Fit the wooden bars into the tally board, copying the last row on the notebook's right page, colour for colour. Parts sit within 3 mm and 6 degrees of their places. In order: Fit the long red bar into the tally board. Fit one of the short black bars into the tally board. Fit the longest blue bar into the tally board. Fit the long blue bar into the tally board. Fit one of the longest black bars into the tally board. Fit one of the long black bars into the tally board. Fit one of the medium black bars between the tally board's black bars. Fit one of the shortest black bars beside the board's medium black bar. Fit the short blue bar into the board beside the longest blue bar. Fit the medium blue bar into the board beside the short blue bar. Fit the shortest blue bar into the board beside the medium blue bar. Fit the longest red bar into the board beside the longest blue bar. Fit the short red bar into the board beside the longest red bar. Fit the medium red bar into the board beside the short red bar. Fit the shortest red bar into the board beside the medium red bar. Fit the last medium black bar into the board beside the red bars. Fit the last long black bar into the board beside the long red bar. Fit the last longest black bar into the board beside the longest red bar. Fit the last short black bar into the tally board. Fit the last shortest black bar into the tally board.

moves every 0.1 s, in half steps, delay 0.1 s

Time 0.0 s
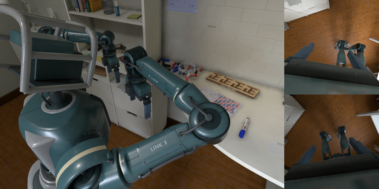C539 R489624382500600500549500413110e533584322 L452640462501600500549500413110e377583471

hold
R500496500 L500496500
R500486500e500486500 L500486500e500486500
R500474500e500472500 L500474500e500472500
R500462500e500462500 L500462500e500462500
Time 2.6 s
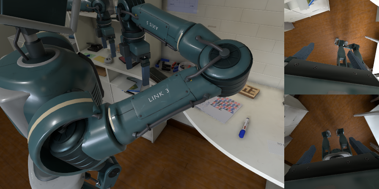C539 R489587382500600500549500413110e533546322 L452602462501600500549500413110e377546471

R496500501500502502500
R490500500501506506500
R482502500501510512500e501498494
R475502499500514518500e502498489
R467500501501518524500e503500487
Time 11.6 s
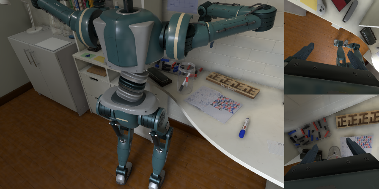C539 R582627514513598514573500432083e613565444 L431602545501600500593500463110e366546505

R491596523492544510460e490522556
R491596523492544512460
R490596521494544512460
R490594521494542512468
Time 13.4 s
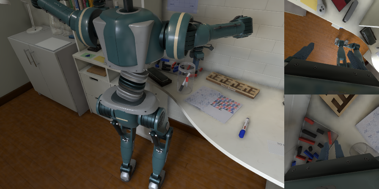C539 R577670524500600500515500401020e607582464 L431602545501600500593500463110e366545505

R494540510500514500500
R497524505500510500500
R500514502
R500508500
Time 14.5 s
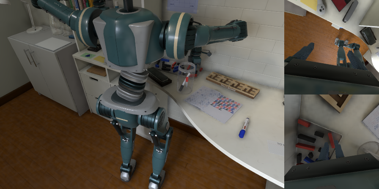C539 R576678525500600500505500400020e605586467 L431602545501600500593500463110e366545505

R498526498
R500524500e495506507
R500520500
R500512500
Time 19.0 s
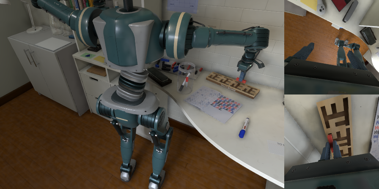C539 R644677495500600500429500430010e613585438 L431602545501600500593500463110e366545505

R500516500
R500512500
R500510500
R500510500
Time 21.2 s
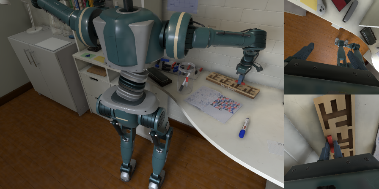C539 R644680494500600500429500430014e613586439 L431602545501600500593500463110e366545506

R498470502500500498486
R483478508500498500500e502480491
R464488514500496500500
R440492524500494500500
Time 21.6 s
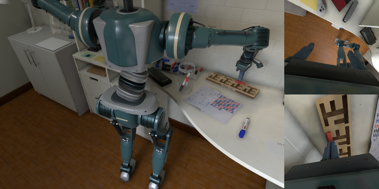C539 R641676496500600500430500429000e614583437 L431602545501600500593500463110e366546505

R417492533500494500500
R406494538500492500500
R405498540500490500500
R406502538500490502500e497496531
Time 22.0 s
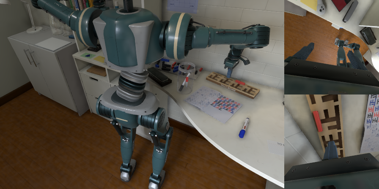C539 R622674504501600500434500425000e614582439 L431602545501600500593500463110e366545505

R406504538500492502500e495496540
R406502538500492500500
R404502536500492500500
R406504536500492502500
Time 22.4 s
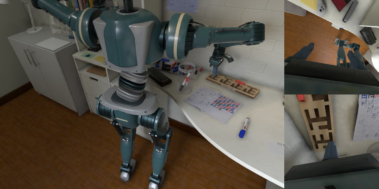C539 R602675512501600500439500421000e612582448 L431602545501600500593500463110e366546505

R406506538500492502500
R408508537500490500500e479504562
R415508534500492500500
R438506526500494500500
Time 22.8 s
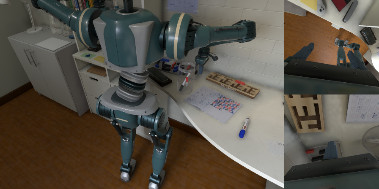C539 R582676520501600500444500417000e608583460 L431602545501600500593500463110e366546505

R460506515
R483506506
R494506501
R500504500
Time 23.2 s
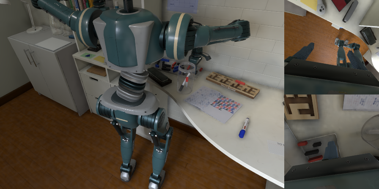C539 R577678522501600500445500416000e606585464 L431602545501600500593500463110e366546505

hold
hold
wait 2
R502512498
R503524495
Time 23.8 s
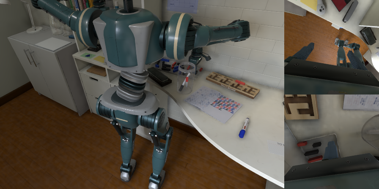C539 R577679521500600500445500416000e606585464 L431602545501600500593500463110e366546505

R503532497
R502532500
R500526500
R500518500
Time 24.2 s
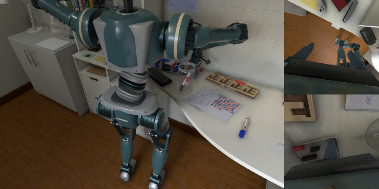C539 R577685521500600500445500416000e605589465 L431602545501600500593500463110e366546505

R500510492
R503502485
R507500484
R507500486e506492490
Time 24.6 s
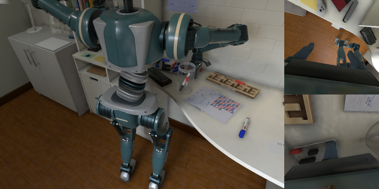C539 R578686519500600500445500416000e606589463 L431602545501600500593500463110e366546505

R510500481500498500500e508490488
R514500478
R513500477
R513500477
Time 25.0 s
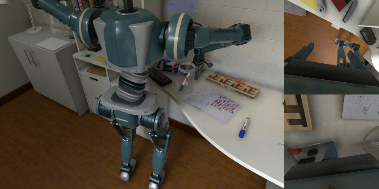C539 R580686514500600500446500416000e608588460 L431602545501600500593500463110e366546505

R513500477
R512500481
R509500486
R505500493
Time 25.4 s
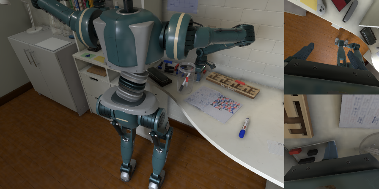C539 R583686510500600500446500416000e609587456 L431602545501600500593500463110e366546505

R502492500
R499484504
R499472506
R497464507500500500515
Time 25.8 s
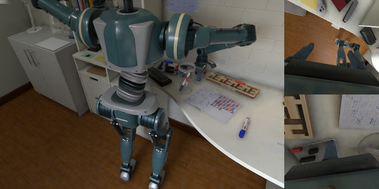C539 R583683511500600500446500416000e610586455 L431602545501600500593500463110e366546505

R487468513
R472476523
R450480542e484494545
R431480557e472498566
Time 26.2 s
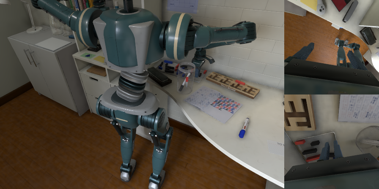C539 R577677516500600500446500416015e609584459 L431602545501600500593500463110e366545505

R420486563e462504576
R418496564500498500500e456510576
R420500563e449510575
R420500563e445510572
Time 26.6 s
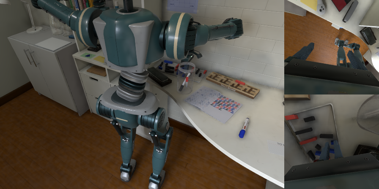C539 R560675530500600500447500415015e599586476 L431602545501600500593500463110e366545505

R420502563e438514570
R420504563500498502500e436518562
R422506563e429520559
R429508557502498500500e428520553
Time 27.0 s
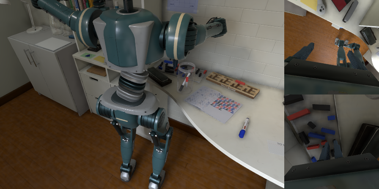C539 R543676543500600499448499415015e585589490 L431602545501600500593500463110e366546505

R446508543
R467506528
R486506511
R497506503
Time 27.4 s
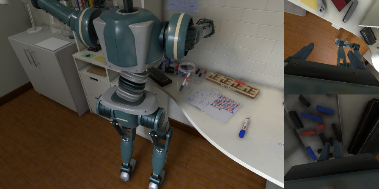C539 R535678550500600500448500415015e576592496 L431602545501600500593500463110e366545505

hold
hold
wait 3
R500508502500498500500
R501518504500496500500
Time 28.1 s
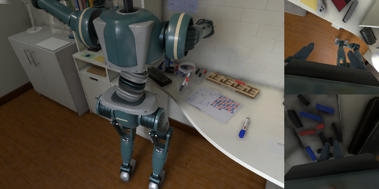C539 R535679550500600500448500414015e576592496 L431602545501600500593500463110e366545505

R500526502
R500526500
R500520500
R500514500500500500485
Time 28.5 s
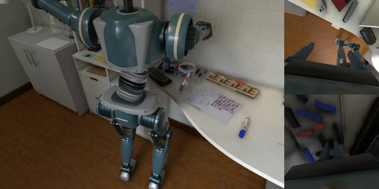C539 R535684551500600500450500414015e574596496 L431602545501600500593500463110e366545505

hold
hold
hold
hold
R500494500
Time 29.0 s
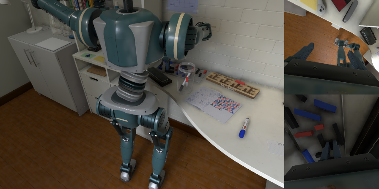C539 R535684551500600500450500414010e574596496 L431602545501600500593500463110e366545505

R500484500
R500470500
R504464499500498500500
R517466494500492500500e521472495
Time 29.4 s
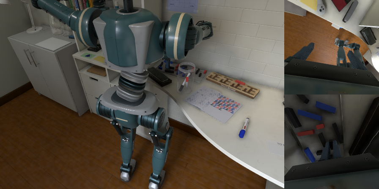C539 R535679551500600500450500413010e576593495 L431602545501600500593500463110e366545505

R534474486498482500500
R562476474498468500500
R586474464500456500500
R599482459500450500500e571476443
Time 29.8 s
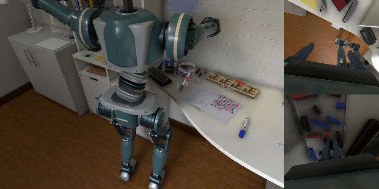C539 R547673545500600500471500404010e587588489 L431602545501600500593500463110e366546505

R601494457500448500500e563480443
R601500457500446500500e558482440
R603502456498446498500
R603500456498446498500
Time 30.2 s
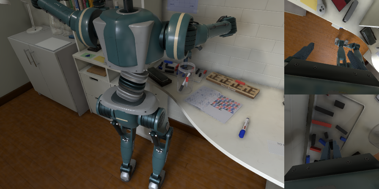C539 R569672536500600500510500400010e600584475 L431602545501600500593499463110e366546505

R601500457500446500500
R601504457500448500500
R601508457500448500500e528496444
R599510459500448498500e523494450
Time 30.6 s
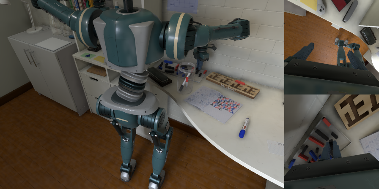C539 R591673526499600500547501412010e608583462 L431602545501600500593500463110e366545505

R592508463500450498500e517498459
R569506470498464498500
R543506482500478500500
R519508492500488500500
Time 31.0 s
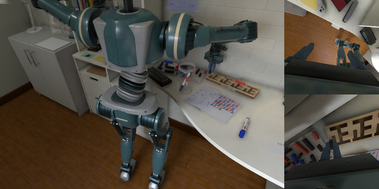C539 R606675520500600500569500428010e610583454 L431602545501600500593500463110e366545505

R506506499
hold
hold
hold
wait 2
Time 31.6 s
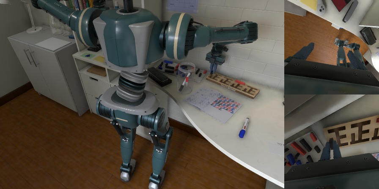C539 R607676520500600500570500429010e610584454 L431602545501600500593500463110e366545505

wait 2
R500506498
R499512496
R500518498
R500520500
R500516500
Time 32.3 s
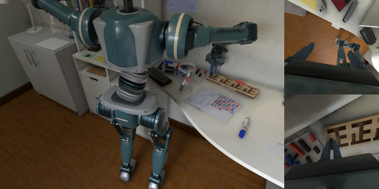C539 R607679519500600500570500429010e610585455 L431602545501600500593500463110e366545505

R500512500
R500510500
R500510500
hold
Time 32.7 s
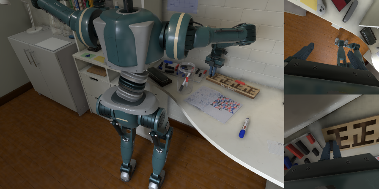C539 R607681519500600500570500429010e610586455 L431602545501600500593500463110e366545505

hold
hold
R500506500500500500510
R500506500500500500504
R500502500
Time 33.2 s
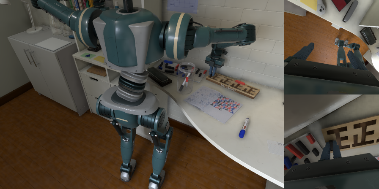C539 R607681519500600500571500429015e609587456 L431602545501600500593500463110e366546505

R500490500
R500480500
R500474500
R493476506
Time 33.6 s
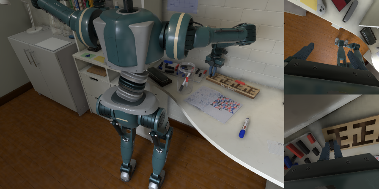C539 R607679519500600500571500429014e610585454 L431602545501600500593500463110e366545505

R479482517502498498500
R457486536505494495540e491490531
R437486555507492494540e484490545
R421488565508490492540e476496557
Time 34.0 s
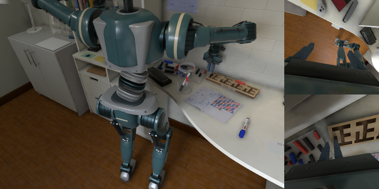C539 R600675525502600502572500431023e608583460 L431602545501600500593500463110e366546505

R417492568508490492540e469502562
R417496568510490491539e464504566
R417500568511490493500e459506565
R416500571511488493500e453506566
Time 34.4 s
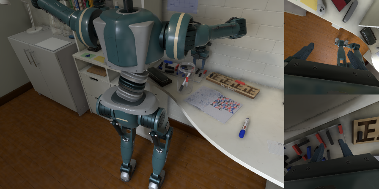C539 R583673539508599510577500437059e601584474 L431602545501600500593500463110e366546505

R416500571511488493500
R416500571511490493500
R417500568509490494500
R417502570511490493500
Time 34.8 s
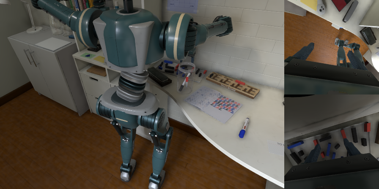C539 R565674555512598518582500443076e589587488 L431602545501600500593500463110e366546505

R417506570511490493500e423514557
R419510568511490493500e421514549
R421510567511488493500e416520544
R435510556509490496500
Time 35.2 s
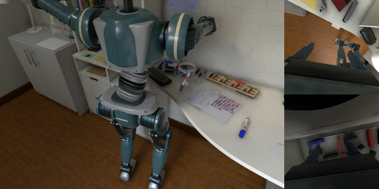C539 R547675570515595526586500449076e571591499 L431602545501600500593500463110e366545505

R458506540507494496500
R480506521
R494506510
hold
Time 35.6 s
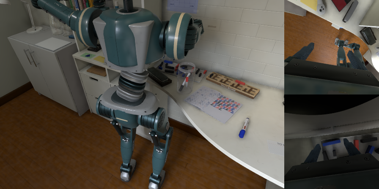C539 R539677577516594530588500453076e563593502 L431602545501600500593500463110e366545505

R500504500
hold
hold
hold
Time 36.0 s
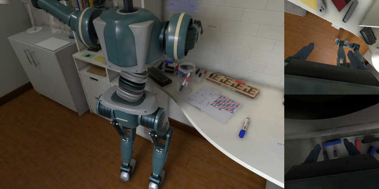C539 R539677577516594530588500453076e563594502 L431602545501600500593500463110e366545505

hold
R500508500
R500520502
R498528502
R498526500
R500520500
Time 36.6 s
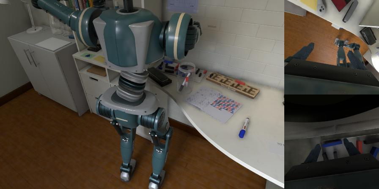C539 R539682578516594530588500453076e561597501 L431602545501600500593500463110e366545505

R502512500
hold
hold
hold
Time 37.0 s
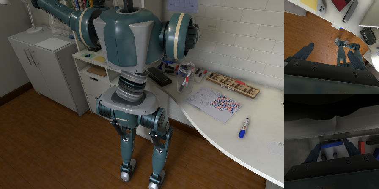C539 R539684578516594530588500453076e560598501 L431602545501600500593500463110e366545505

R500500500500498500460
R500500500500498500460
R500500500500500500460
R500500500500502500460
R500500500500500500490
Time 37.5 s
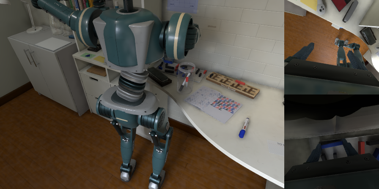C539 R539684578516594530588500453067e560598501 L431602545501600500593500463110e366545505

R500500500500500500490
R500496500500500500490
R500488500
R500476500
R500466500
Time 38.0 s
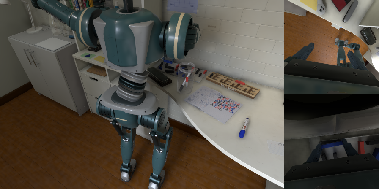C539 R539682578516594530588500453067e562597501 L431602545501600500593500463110e366545505

R509464494e523468501
R521474483500502500500
R541480466500504500500
R566480448500508500500
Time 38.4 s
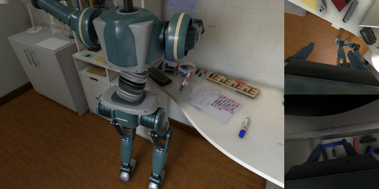C539 R542676575516594530588500452067e570591500 L431602545501600500593499463110e366545505

R584480438500508500500e590466455
R588484435498508500500e583466450
R587490433498508500500
R587498433500510500500
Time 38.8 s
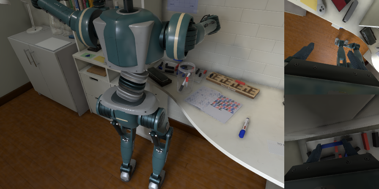C539 R559672562518594529585500447067e588584488 L431602545501600500593500463110e366545505

R587502431500510500500
R586500429498508500500e561482433
R586500429498508500500e555484428
R584500429500510500500e549488427
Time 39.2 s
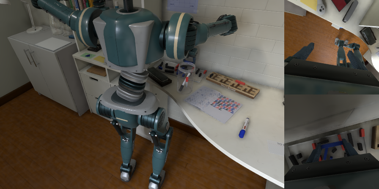C539 R578671546520594528581500442067e602581473 L431602545501600500593499463110e366545505

R584502428500508500500e544486424
R584502426500508500500
R582500426500508500500
R579504423498508498500
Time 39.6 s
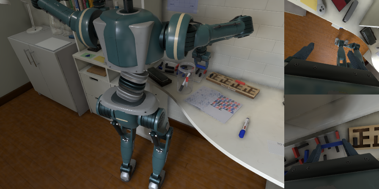C539 R596672531521594527577501437067e610579455 L431602545501600500593500463110e366546505

R574506420498510500500
R571508414500510500500
R566508411500508498500
R558506411500508498500
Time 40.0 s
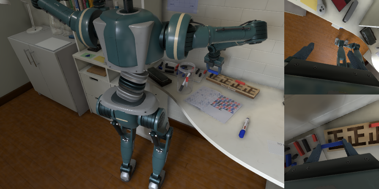C539 R612673512523594525573500432067e614579436 L431602545501600500593499463110e366546505

R544506424500506500500
R529506446
R516504472500502500500
R508506490
